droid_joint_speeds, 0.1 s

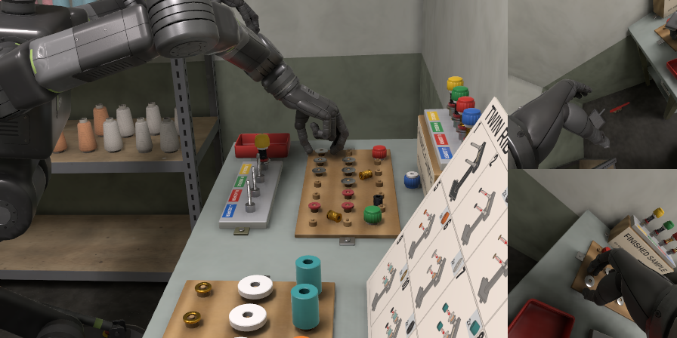R joints 119 20 -122 93 -116 64 -81, 609 -91 24, 4 -1 -100, 97 -26 4, 34, tips 15 22 124, 24 71 126, 6 72 126, -10 40 66, -21 39 59. L joints 96 61 -55 123 73 -98 55, 468 253 196, 0 0 -100, -100 0 0, 96, tips 15 12 123, 21 -106 124, 4 -106 125, -13 -107 122, -28 -104 102. Torso joints 178. Base. Camera 363 -1309 508, 8 92 -39, 99 -12 -7

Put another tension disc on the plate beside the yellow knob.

[0.00, 0.00, 0.00, 0.00, 0.00, 0.00, 0.00, 0.69, 0.001, 0.035, 0.000, 0.000, -0.039, 0.000, 0.000, -0.040, 0.000, 0.000, 0.000, 0.000, 0.000, 0.000, 0.000, 0.00, 0.00, 0.00, 0.00, 0.00, 0.00, 0.00, 0.00, 0.000, 0.000, 0.000, 0.000, 0.000, 0.000, 0.000, 0.000, 0.000, 0.000, 0.000, 0.000, 0.000, 0.000, 0.000, 0.000, 0.000, 0.000, 0.00]
